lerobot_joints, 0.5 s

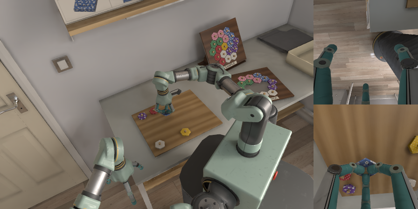R joints 83 38 -77 92 -138 122 75, 538 -211 858, 0 0 -100, -45 89 0, 8, tips 0 -12 132, 10 6 132, -10 6 133. L joints 96 56 -75 127 -122 131 -64, 375 254 958, 0 0 -100, 0 -100 0, 142, tips 0 82 147, 71 -41 147, -71 -41 147. Torso joints 264. Base. Camera -57 435 1781, 51 -50 -70, -78 -61 -14
{"right_j1.pos": 83.0, "right_j2.pos": 37.6, "right_j3.pos": -77.3, "right_j4.pos": 92.4, "right_j5.pos": -137.5, "right_j6.pos": 121.9, "right_j7.pos": 75.0, "right_grip.pos": 5, "right_thumb_x.pos": 0.0, "right_thumb_y.pos": -11.7, "right_thumb_z.pos": 132.1, "right_index_x.pos": 10.5, "right_index_y.pos": 6.0, "right_index_z.pos": 132.0, "right_middle_x.pos": -9.9, "right_middle_y.pos": 6.1, "right_middle_z.pos": 132.8, "left_j1.pos": 96.3, "left_j2.pos": 55.7, "left_j3.pos": -74.7, "left_j4.pos": 127.1, "left_j5.pos": -122.1, "left_j6.pos": 130.7, "left_j7.pos": -63.7, "left_grip.pos": 100, "left_thumb_x.pos": 0.0, "left_thumb_y.pos": 82.0, "left_thumb_z.pos": 146.6, "left_index_x.pos": 71.1, "left_index_y.pos": -41.0, "left_index_z.pos": 146.5, "left_middle_x.pos": -71.1, "left_middle_y.pos": -41.0, "left_middle_z.pos": 146.5, "t1.pos": 263.8, "forward.pos": 0.0, "left.pos": 0.0, "turn_left.pos": 0.0}

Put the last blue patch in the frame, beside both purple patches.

{"right_j1.pos": 81.7, "right_j2.pos": 61.8, "right_j3.pos": -76.4, "right_j4.pos": 109.7, "right_j5.pos": -132.4, "right_j6.pos": 120.0, "right_j7.pos": 64.7, "right_grip.pos": 0, "right_thumb_x.pos": 0.0, "right_thumb_y.pos": -7.4, "right_thumb_z.pos": 129.5, "right_index_x.pos": 4.5, "right_index_y.pos": 2.9, "right_index_z.pos": 127.9, "right_middle_x.pos": -3.0, "right_middle_y.pos": 2.1, "right_middle_z.pos": 128.1, "left_j1.pos": 96.3, "left_j2.pos": 55.7, "left_j3.pos": -74.7, "left_j4.pos": 127.0, "left_j5.pos": -122.1, "left_j6.pos": 130.7, "left_j7.pos": -63.8, "left_grip.pos": 100, "left_thumb_x.pos": 0.0, "left_thumb_y.pos": 82.0, "left_thumb_z.pos": 146.6, "left_index_x.pos": 71.1, "left_index_y.pos": -41.0, "left_index_z.pos": 146.5, "left_middle_x.pos": -71.1, "left_middle_y.pos": -41.0, "left_middle_z.pos": 146.5, "t1.pos": 263.8, "forward.pos": -0.1, "left.pos": -0.2, "turn_left.pos": 0.0}
